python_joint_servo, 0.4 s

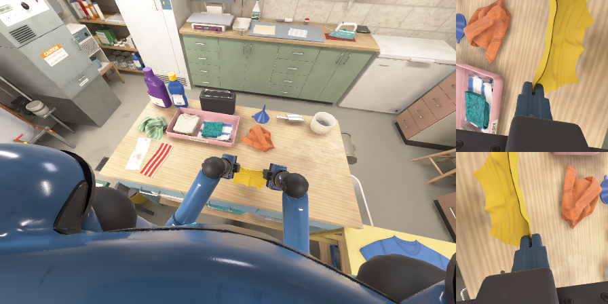R joints -17 -14 141 5 -92 -75, 412 -95 220, 52 24 -82, 85 -1 53, 2. L joints -26 -10 137 0 -91 -68, 418 48 217, 52 -25 -81, -84 1 -54, 2. Torso joints 839. Base. Camera 97 15 851, 52 11 -85, 21 -98 0
right.servo_j([-0.296, -0.242, 2.456, 0.082, -1.606, -1.306])
right.gripper.move(0.002)
left.servo_j([-0.462, -0.181, 2.391, -0.005, -1.592, -1.192])
left.gripper.move(0.002)
torso.move(0.839)
base.move(0.000, 0.000, 0.000)

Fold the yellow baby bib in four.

right.servo_j([-0.250, -0.151, 2.341, 0.120, -1.643, -1.330])
right.gripper.move(0.000)
left.servo_j([-0.406, -0.108, 2.285, 0.041, -1.610, -1.227])
left.gripper.move(0.000)
